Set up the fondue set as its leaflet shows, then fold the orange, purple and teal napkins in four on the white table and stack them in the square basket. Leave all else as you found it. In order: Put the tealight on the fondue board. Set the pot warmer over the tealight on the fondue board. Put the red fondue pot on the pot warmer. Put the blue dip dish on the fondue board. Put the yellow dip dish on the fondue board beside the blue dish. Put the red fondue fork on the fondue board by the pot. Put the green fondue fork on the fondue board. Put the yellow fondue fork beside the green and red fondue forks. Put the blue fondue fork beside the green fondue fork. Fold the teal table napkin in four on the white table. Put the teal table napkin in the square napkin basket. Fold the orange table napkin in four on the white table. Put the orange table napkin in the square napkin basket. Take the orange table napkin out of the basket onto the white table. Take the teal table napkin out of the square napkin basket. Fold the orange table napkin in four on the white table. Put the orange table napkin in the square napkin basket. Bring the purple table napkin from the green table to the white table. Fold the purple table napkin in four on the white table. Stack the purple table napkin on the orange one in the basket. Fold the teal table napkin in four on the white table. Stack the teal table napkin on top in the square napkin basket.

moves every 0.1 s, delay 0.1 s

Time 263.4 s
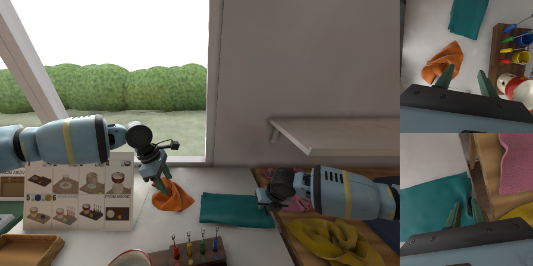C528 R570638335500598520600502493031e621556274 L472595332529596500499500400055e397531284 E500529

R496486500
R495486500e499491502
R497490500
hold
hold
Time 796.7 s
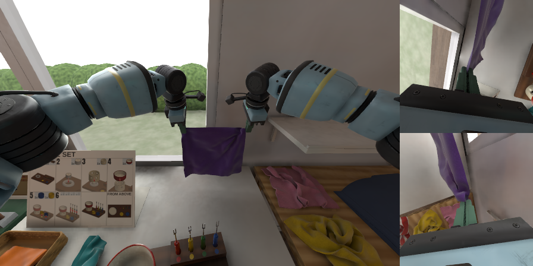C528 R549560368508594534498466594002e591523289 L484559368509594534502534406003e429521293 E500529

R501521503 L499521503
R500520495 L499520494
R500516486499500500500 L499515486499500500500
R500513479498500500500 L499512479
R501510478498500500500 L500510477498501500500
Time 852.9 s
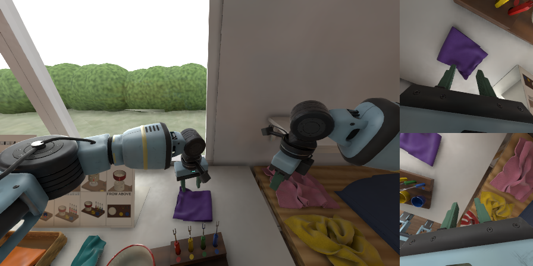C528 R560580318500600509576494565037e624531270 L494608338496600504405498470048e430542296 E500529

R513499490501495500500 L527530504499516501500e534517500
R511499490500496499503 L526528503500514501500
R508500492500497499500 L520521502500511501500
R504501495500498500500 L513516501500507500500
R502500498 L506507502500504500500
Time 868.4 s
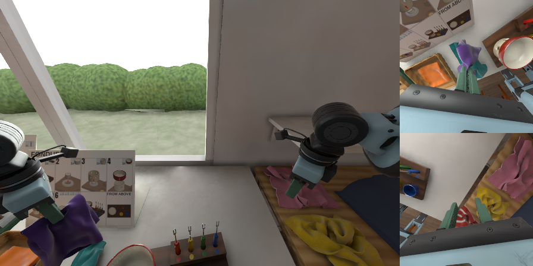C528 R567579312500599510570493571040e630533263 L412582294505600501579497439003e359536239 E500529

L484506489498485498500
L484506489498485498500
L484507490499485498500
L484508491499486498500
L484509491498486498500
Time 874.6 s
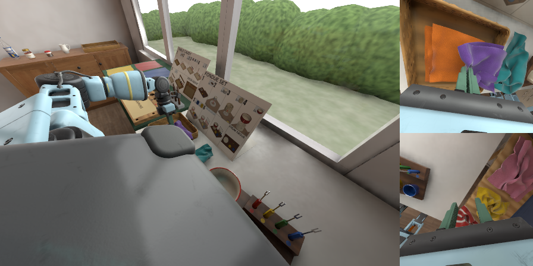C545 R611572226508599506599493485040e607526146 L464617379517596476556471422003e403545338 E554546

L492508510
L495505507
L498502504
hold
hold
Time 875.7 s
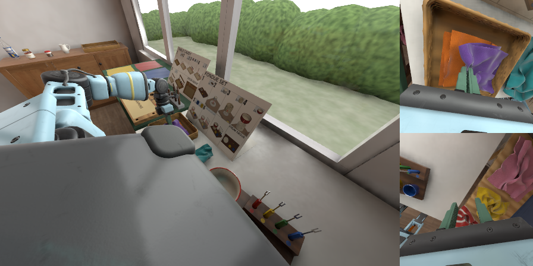C545 R611572226508599506599493485040e607526146 L460622386513597481557477421003e405544340 E554546

L493509511505500504500
L494507508504500503500
L495505506503500502500
hold
hold
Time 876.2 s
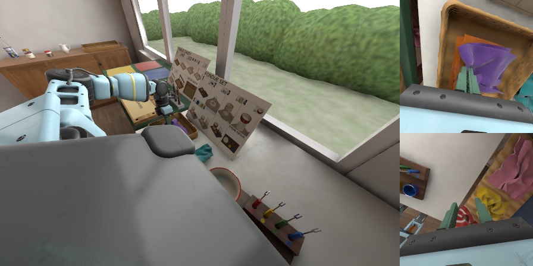C545 R611572226508599506599493485040e607526146 L456626391508599488558486420003e407544341 E554546

hold
hold
L501500498500500500510
L503500497500500500521
L503499496
L503497496501500500513
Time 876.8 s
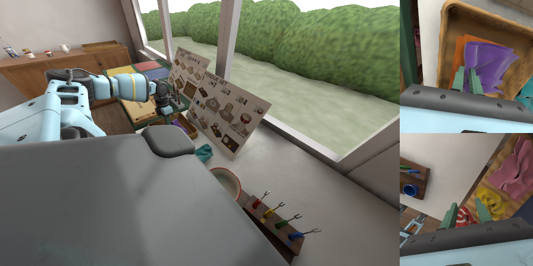C545 R611572226508599506599493485040e607526146 L457626390508599489558486420020e407544341 E554546

L503494495502500501500
L504490495502500502505
L504486496502500502500
L503484496503500502500
L501489497
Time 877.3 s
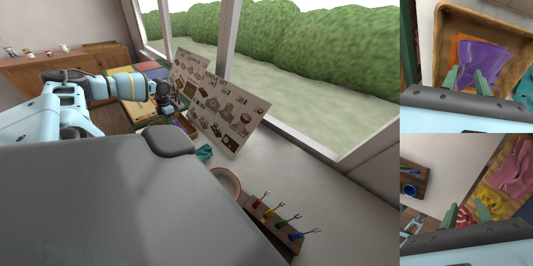C545 R611572226508599506599493485040e607526146 L458622388506599492558490419038e405544339 E554546

hold
hold
hold
hold
L501495498
L501489496501500501500
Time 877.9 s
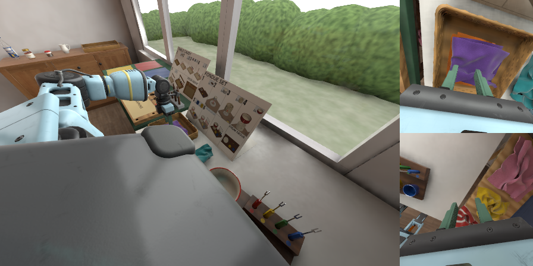C545 R611572226508599506599493485040e607526146 L459619387505600494558492419038e403544338 E554546

L502484494502500501500
L502482493502500501500
L503480492502500502500e495503495
L503480492502500502500e495505495
L503481491502500502500
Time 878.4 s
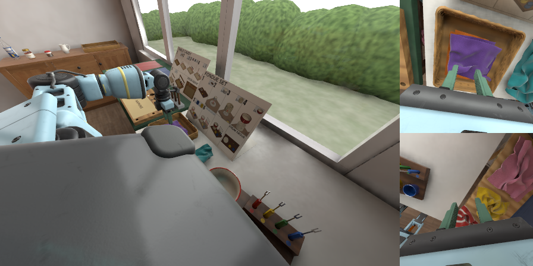C545 R611572226508599506599493485040e607526146 L460611384503600497558496419038e401545336 E554546

L502483491502500502500
L502486493
L502490495501500501500
hold
hold
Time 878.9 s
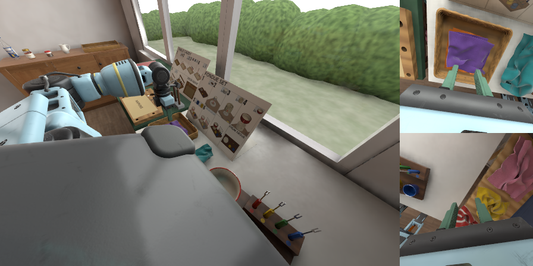C545 R611572226508599506599493485040e607526146 L461602380500600500559500419038e399546335 E554546

hold
L500500500
hold
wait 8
L503505499500500500496
L506511498500500500490
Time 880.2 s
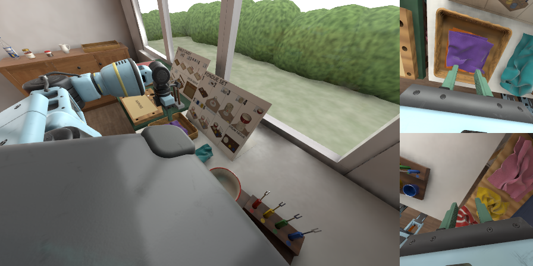C545 R611572226508599506599493485040e607526146 L461602380500600500559500419037e399546335 E554546

L509517498
L511520498500500500494
L512521497
L511520497
L509516498
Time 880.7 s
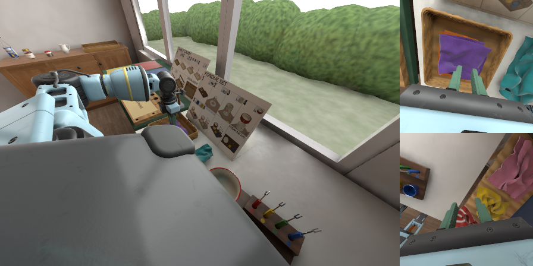C545 R611572226508599506599493485040e607526146 L467612379500600500559500419022e402545338 E554546

L506510498
L503505499
L501501499500500499497
L500500500
L500500500500500500500
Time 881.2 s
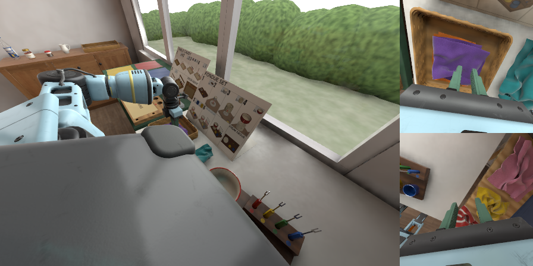C545 R611572226508599506599493485040e607526146 L469616378500600500559500419021e405544339 E554546

hold
hold
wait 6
L500504500
L500508500
L499512500
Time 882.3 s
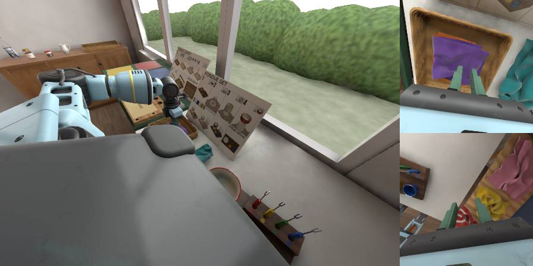C545 R611572226508599506599493485040e607526146 L469616378500600500559500419019e405544339 E554546

L499514501
L498515501
L498515500
L497514498
L495513496
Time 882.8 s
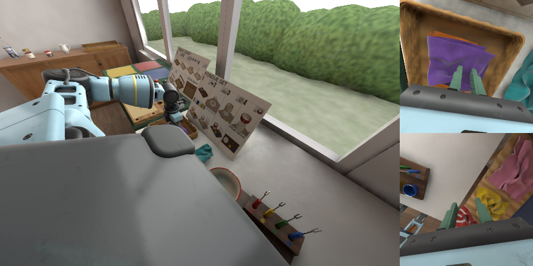C545 R611572226508599506599493485040e607526146 L468624378500600500559500419019e406544340 E554546

L491507494
L489502492
L487500491e487506488
L487500491
L491500493
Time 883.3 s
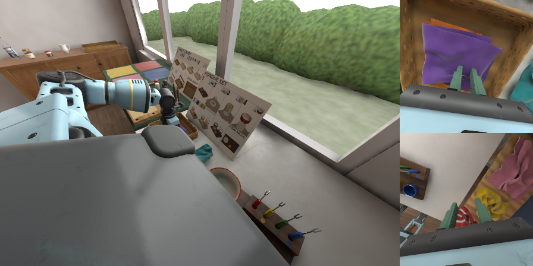C545 R611572226508599506599493485040e607526146 L464627375500600500559500419019e402545337 E554546

L494500495
L497500498
hold
hold
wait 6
L498500498
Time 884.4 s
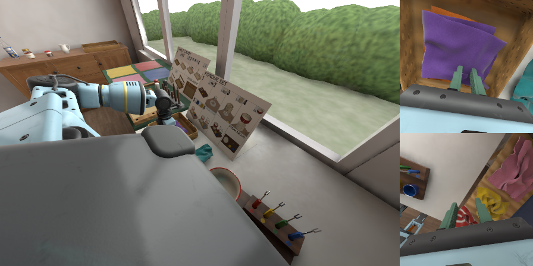C545 R611572226508599506599493485040e607526146 L460627373500600500559500419019e399546335 E554546

L495500495
L493500493
L492501491
L491501491
L491501491
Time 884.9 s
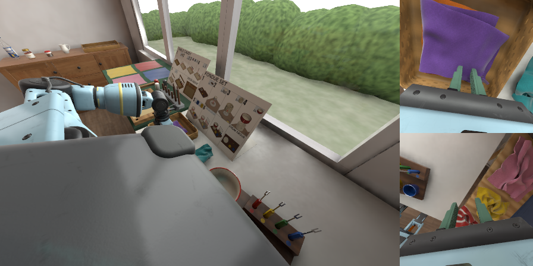C545 R611572226508599506599493485040e607526146 L457627369500600500559500419019e396546332 E554546

L491500491
L492500491
L494501493
L496501495
hold
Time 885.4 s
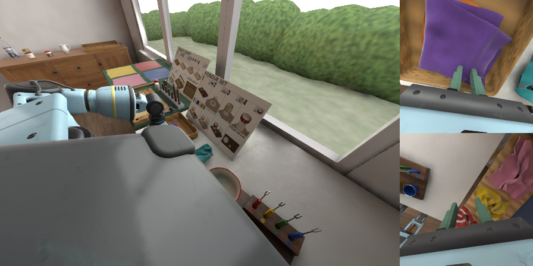C545 R611572226508599506599493485040e607526146 L453628365500600500558500419019e392546327 E554546

hold
hold
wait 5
L499495499e497505495
L499489499e496504495
L500483500
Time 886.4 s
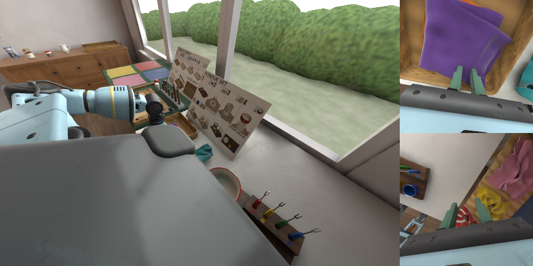C545 R611572226508599506599493485040e607526146 L453627365500600500559500419019e391547326 E554546

L501480502
L503480504
L504481507
L505481509
L506482510
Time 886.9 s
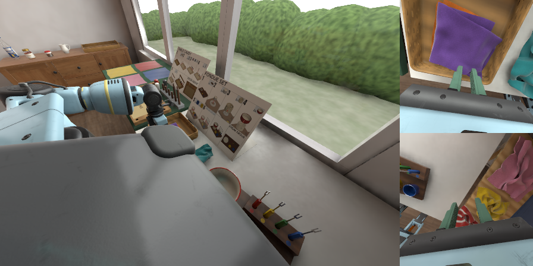C545 R611572226508599506599493485040e607526146 L454617366500600500558500419019e390547325 E554546

L507482510
L508483511
L509485512e509501509
L509486512
L510487513
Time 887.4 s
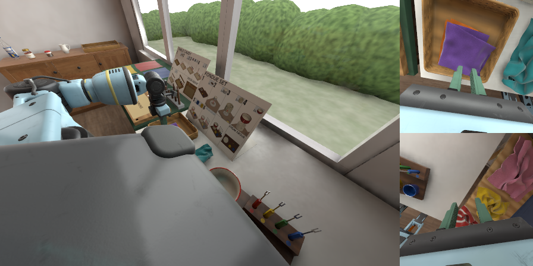C545 R611572226508599506599493485040e607526146 L457608372500600500559500419019e394546329 E554546

L511489513
L510491510
L507494507
hold
hold
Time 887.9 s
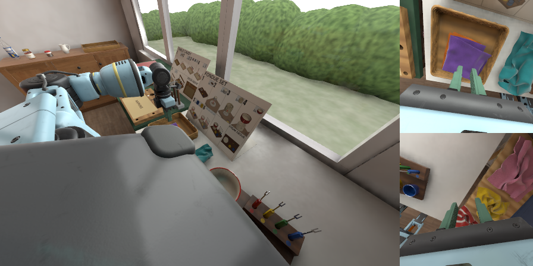C545 R611572226508599506599493485040e607526146 L462602378500600500559500419019e399545334 E554546

hold
hold
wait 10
L499500495499500502500
L497500489498500503500
L495500483496500505500
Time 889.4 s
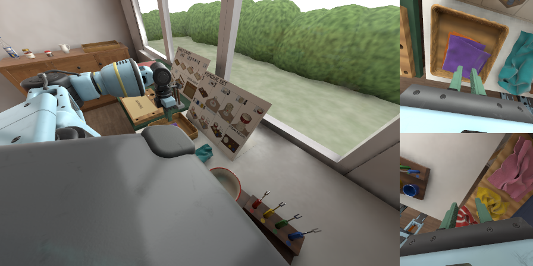C545 R611572226508599506599493485040e607526146 L462602376498600499559500419019e399545335 E554546

L494500480496500506500
L496500484497500505500
L497500489497500503500
hold
hold
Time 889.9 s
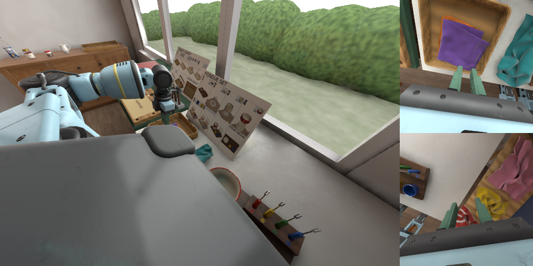C545 R611572226508599506599493485040e607526146 L460602369491599493559500419019e398544334 E554546

L500500500
hold
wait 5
L501500499500504500500
L502500499500509499500
L503501499500514499500
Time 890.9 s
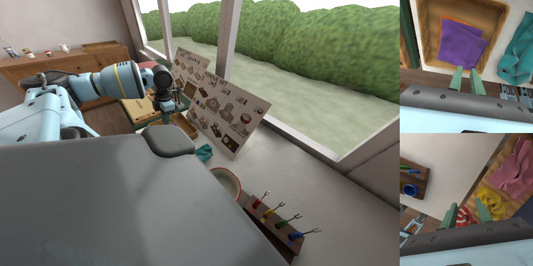C545 R611572226508599506599493485040e607526146 L460602368491599493555499417019e398544334 E554546

L503502498500516499497
L503503498499517498500e501503499
L503504498499517498500
L504504498500517498500
L504505497500517498500
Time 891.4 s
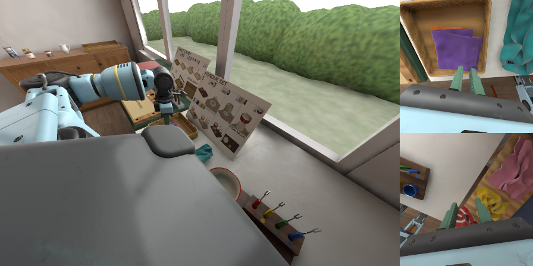C545 R611572226508599506599493485040e607526146 L462603367492600495528498404016e398545334 E554546

L504505498499517498500
L504506498499518498497
L504507498500518498500
L504507498500517498500
L503507497500517498500
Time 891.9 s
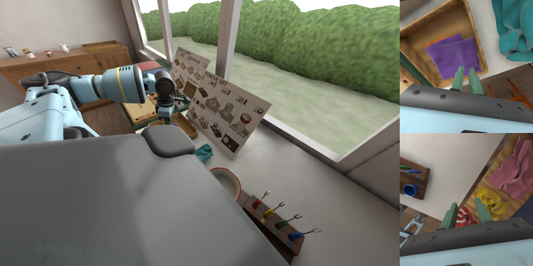C545 R611572226508599506599493485040e607526146 L464607366494600497495497400013e399544334 E554546

L504507497499517498500
L504508498499517498500e501503499
L504508498500517498497
L504508498500517498500
L503508497500517498500
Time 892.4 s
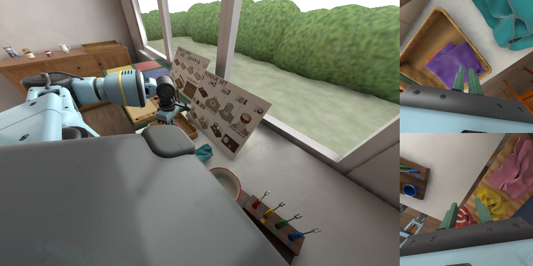C545 R611572226508599506599493485040e607526146 L466611365497600498463497407010e399544334 E554546

L504509497500517498500
L504510497500518499500
L504511498500518499500
L504512498500517499503
L504514498500517499500
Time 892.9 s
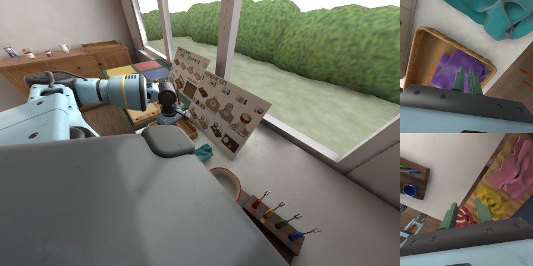C545 R611572226508599506599493485040e607525146 L468616364499600499435498424011e400544335 E554546

L504514497500517499494
L503511498501513499500
L502507499501508499500
L501503499500504499500
hold
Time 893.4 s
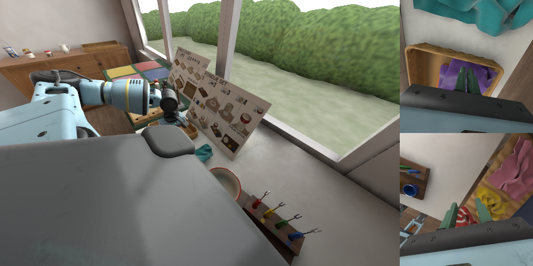C545 R611572226508599506599493485040e607526146 L470622363500600500419500441005e401543337 E554546

hold
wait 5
L500504500
L500508500
L500512500
L501513500
